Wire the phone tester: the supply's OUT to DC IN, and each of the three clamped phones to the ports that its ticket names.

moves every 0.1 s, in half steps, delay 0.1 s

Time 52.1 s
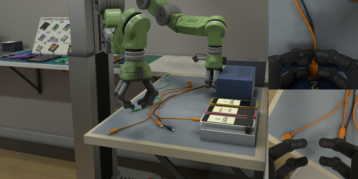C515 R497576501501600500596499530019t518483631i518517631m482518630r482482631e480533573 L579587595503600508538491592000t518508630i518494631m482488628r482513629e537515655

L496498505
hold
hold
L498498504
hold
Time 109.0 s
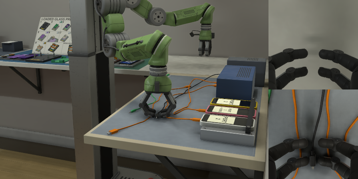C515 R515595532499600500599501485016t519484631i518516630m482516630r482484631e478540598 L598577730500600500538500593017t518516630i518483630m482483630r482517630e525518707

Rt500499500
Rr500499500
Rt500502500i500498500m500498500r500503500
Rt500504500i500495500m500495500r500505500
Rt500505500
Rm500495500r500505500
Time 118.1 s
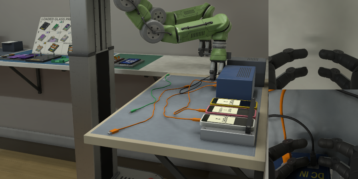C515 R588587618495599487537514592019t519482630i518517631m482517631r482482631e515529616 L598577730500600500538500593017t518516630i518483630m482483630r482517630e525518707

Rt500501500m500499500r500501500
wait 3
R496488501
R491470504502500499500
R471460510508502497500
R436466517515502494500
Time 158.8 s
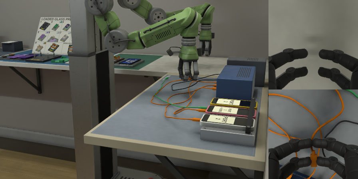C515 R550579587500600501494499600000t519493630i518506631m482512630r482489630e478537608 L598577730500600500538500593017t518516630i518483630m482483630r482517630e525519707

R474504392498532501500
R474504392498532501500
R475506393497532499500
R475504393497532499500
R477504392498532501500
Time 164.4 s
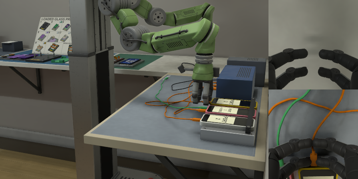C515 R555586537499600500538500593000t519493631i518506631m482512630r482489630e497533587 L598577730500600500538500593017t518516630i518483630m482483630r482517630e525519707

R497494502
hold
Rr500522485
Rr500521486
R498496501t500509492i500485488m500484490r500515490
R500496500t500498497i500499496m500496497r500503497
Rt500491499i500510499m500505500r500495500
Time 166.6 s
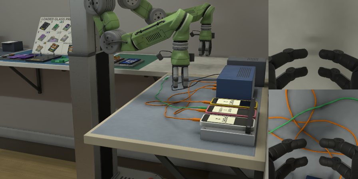C515 R539580576500600499500501600020t519482631i518518630m482518630r482482631e472538610 L598577730500600500538500593017t518516630i518483630m482483630r482517630e525519707

R490508613503462501500
R490508613503460501500
R491510615503460501500
R493510614502460499500
R493510614502462499500
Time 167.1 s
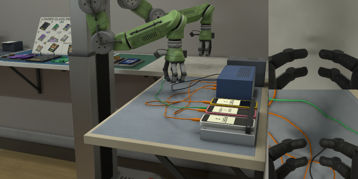C515 R538582605499600499466500594020t519482631i518518630m482518630r482482631e463539610 L598577730500600500538500593017t518516630i518483630m482483630r482517630e525519707

R491508615503462501500
R493508614503460501500
R493508614503460501500
R491510615503462501500
R491508615503462501500
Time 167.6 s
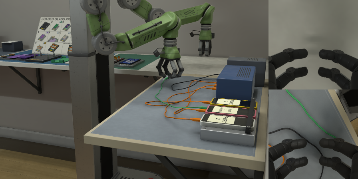C515 R536584634500600499436501577020t519482631i518518630m482518630r482482630e467539608 L598577730500600500538500593017t518516630i518483630m482483630r482517630e525519707

R492508612503462501500
R493506607504462499500
R494506587504470499500
R494504562503480501500
R495502532502488499500
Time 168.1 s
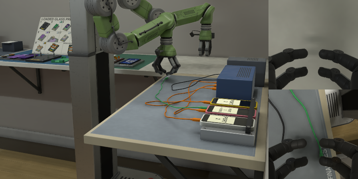C515 R535586660500600500416500554020t519482631i518518630m482518630r482482630e476540614 L598577730500600500538500593017t518516630i518483630m482483630r482517630e525519707

hold
hold
hold
hold
hold
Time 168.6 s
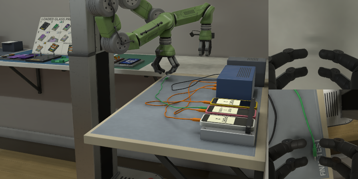C515 R535586662500600500414500552020t519482631i518518630m482518630r482482631e476540614 L598577730500600500538500593017t518516630i518483630m482483630r482517630e525519707

R499520503500498500500
R499540506500496500500
R498546504500496500500
R498536501500498500500
R497520499
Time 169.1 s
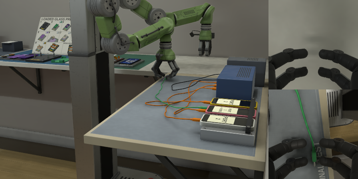C515 R535594663500600500413500550020t519482630i518518630m482518630r482482630e476541614 L598577730500600500538500593017t518516630i518483630m482483630r482517630e525519707

hold
Rm500501500r500499500
Rt500499501r500499501
Ri500501501m500501501
R494502499500498500500m500501501
Rt500502501i500498501m500498501r500502501
R494502499t500505500i500495500m500496500r500505500
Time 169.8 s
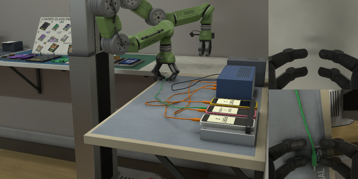C515 R535595663500600500413500549020t519482631i518518630m482518630r482482630e476541614 L598577730500600500538500593017t518516630i518483630m482483630r482517630e525519707

Rm500495500
Rt500504500i500495500m500495500r500505500
Rt500503500i500495500m500495500r500505500
Rm500496500
Rt500503500i500496500m500496500r500505500
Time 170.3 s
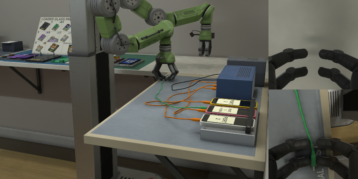C515 R535595663500600500413500549006t519488630i518511630m482512630r482489630e476541614 L598577730500600500538500593017t518516630i518483630m482483630r482517630e525519707

Rt500503500i500496500m500501500r500499500
Rt500504500i500496500
Rt500504500i500496500m500501500
Rt500504500i500496500
Rt500504500i500495500
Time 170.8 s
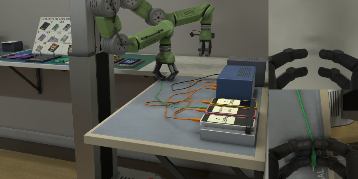C515 R535595663500600500413500549000t519492630i518507630m482512630r482488630e476541614 L598577730500600500538500593017t518516630i518483630m482483630r482517630e525519707

Rt500504500i500498500
Rt500505496i500492495m500492496r500508496
Rt500510492i500483488m500483490r500516490
Rt500515488i500477482m500478485r500522485
R496500498
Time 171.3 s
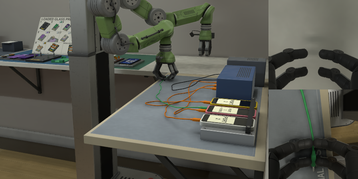C515 R535595663500600500413500549000t519493630i518507630m482510629r482490629e476541614 L598577730500600500538500593017t518516630i518483630m482483630r482517630e525519707

R496482498r500521486
R498462497
R500438493500504500500
R502428482501510502500
R508442448501524502500
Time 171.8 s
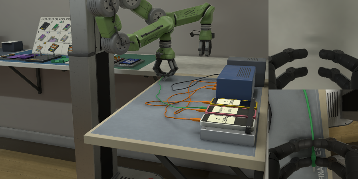C515 R535586662500600500414500550000t519493630i518507630m482510629r482490629e476539614 L598577730500600500538500593017t518516630i518483630m482483630r482517630e525519707

R516468414502540503500
R520488394503550505500
R521498389502554503500
R521502389502554503500
R520504387502554503500
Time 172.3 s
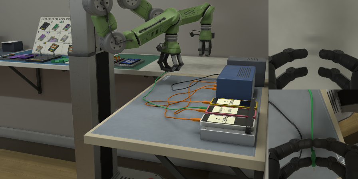C515 R540580637497600505442495582000t519493630i518507630m482510629r482490629e472539610 L598577730500600500538500593017t518516630i518483630m482483630r482517630e525519707

R521502386502556503500
R521502389501554502500
R521502389501554502500
R520504387503554501500
R521504386503556501500
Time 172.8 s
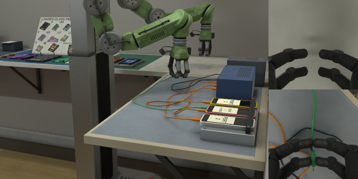C515 R545581611498600509482491598000t519493630i518507630m482510629r482490629e473539610 L598577730500600500538500593017t518516630i518483630m482483630r482517630e525519707

R521502386503556501500
R522502388503554501500
R525506391502552499500
R538514404502542499500
R551522422502530499500
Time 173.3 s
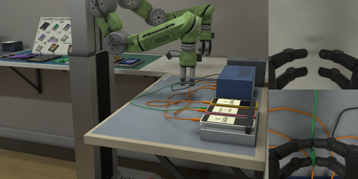C515 R552582583503599513528486595000t519493630i518507630m482510629r482490629e483539604 L598577730500600500538500593017t518516630i518483630m482483630r482517630e525519707

R553520449499516498500
R544516472
R525508487
hold
hold
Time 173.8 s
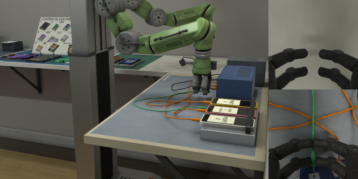C515 R563586573505599513538486592000t519493630i518507630m482510629r482490629e492538600 L598577730500600500538500593017t518516630i518483630m482483630r482517630e525519707

hold
hold
hold
R500498500
R504498499
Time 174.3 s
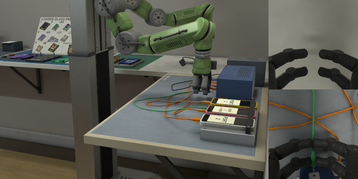C515 R563586573505599513538486592000t519493630i518507630m482510629r482490629e492538600 L598577730500600500538500593017t518516630i518483630m482483630r482517630e525519707

R511496498
R512498497
R509502496
R508504494
R507502495
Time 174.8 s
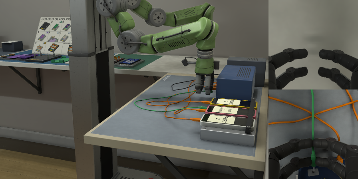C515 R565586573505599513538486592000t519493630i518507630m482510629r482490629e494537598 L598577730500600500538500593017t518516630i518483630m482483630r482517630e525519707

R503500498
hold
R500500500
hold
hold
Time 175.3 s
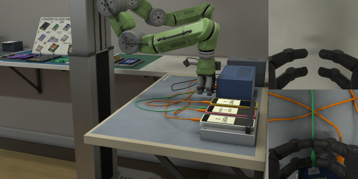C515 R566587572505599513538486592000t519493630i518507630m482510629r482490629e495537598 L598577730500600500538500593017t518516630i518483630m482483630r482517630e525519707

hold
R506498498
R514496495
R520496491
R523496491
R526496489
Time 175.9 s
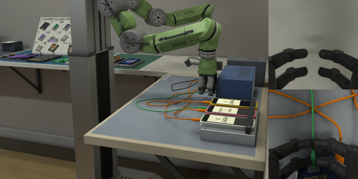C515 R568587572505599513538486591000t519493630i518507630m482510629r482490629e497536597 L598577730500600500538500593017t518516630i518483630m482483630r482517630e525519707

R530494487
R524496489
R522496490
R514496493i500477483
R507496495
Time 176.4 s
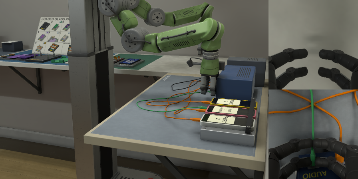C515 R569587571505599513538486591000t519493630i518507630m482509629r482490629e499536596 L597576730500600500538500593017t518516630i518483630m482483630r482517630e525519707

R500498500
R496498501
hold
hold
R498496501
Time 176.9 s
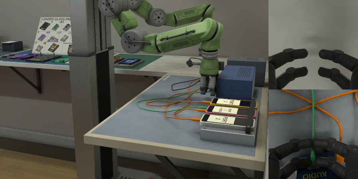C515 R569587571505599513538486592000t519493630i518507630m482509629r482490629e497536597 L598577730500600500538500593017t518516630i518483630m482483630r482517630e525519707

hold
R498498501t500514489m500480487r500520487
R500498500t500509492i500484488m500486491r500515491
Rt500499498i500498496m500497498r500503498
R500498500t500492500i500508500m500506501r500495501
Rt500491501i500510501m500507502r500493502
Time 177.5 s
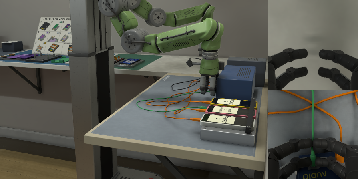C515 R569586571505599513538486592000t519491629i518507629m482511629r482489629e498536597 L598577730500600500538500593017t518516630i518483630m482483630r482517630e525519707

R500500500t500491502i500511502m500507502r500493502
R498498501t500496501i500505501m500504501r500496501
R494480502t500499500m500501500r500499500
R485464503498500501500
R460462513491500504500t500501500
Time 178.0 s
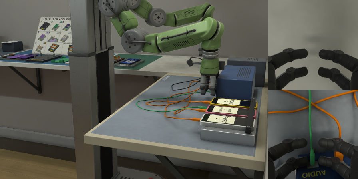C515 R569584571505599513538486592017t519483631i518517631m482517631r482483631e497536597 L598577730500600500538500593017t518516630i518483630m482483630r482517630e525519707

R435470525485500506500t500498500i500502500m500502500r500498500
R418468525483500507500t500492500i500508500m500508500r500492500
R411460515486500507500t500488501i500511500m500511500r500489500
R414448498
R422446485
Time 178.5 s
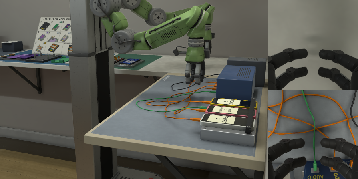C515 R549573575501600500538499593036t519473632i518526631m482526631r482474631e483536605 L598577730500600500538500593017t518516630i518483630m482483630r482517630e525519707

R442454482t500499500
R458466485t500500499
R475482493e485468506
R489494498e492482503
Re500494500
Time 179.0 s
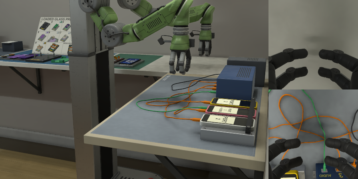C515 R540565572500600501538499593040t519472631i518528631m482528631r482472631e477529607 L598577730500600500538500593017t518516630i518483630m482483630r482517630e525518707

hold
hold
hold
hold
hold
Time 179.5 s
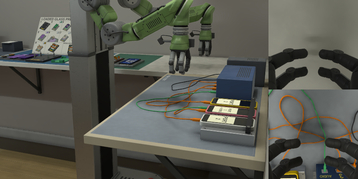C515 R540565572500600501538499593040t519472631i518528631m482528631r482472631e477529607 L598577730500600500538500593017t518516630i518483630m482483630r482517630e525518707

hold
hold
hold
hold
hold
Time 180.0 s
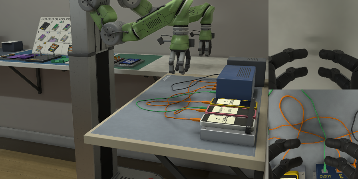C515 R540565572500600501538499593040t519472631i518528631m482528631r482472631e477529607 L598577730500600500538500593017t518516630i518483630m482483630r482517630e525518707

done
